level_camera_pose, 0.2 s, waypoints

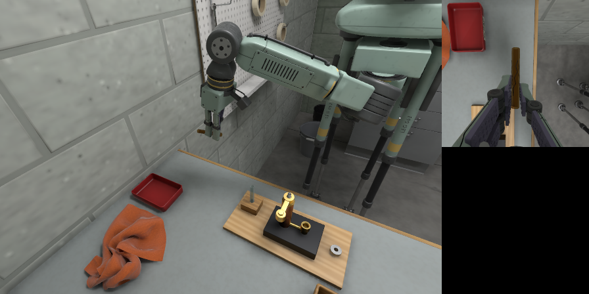R -43 354 540, -18 98 11, 53 0 85, 11. Base. Camera 559, -4 61 79, 100 7 0
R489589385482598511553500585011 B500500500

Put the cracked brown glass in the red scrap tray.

R489589385482598511553500585008 B542467500
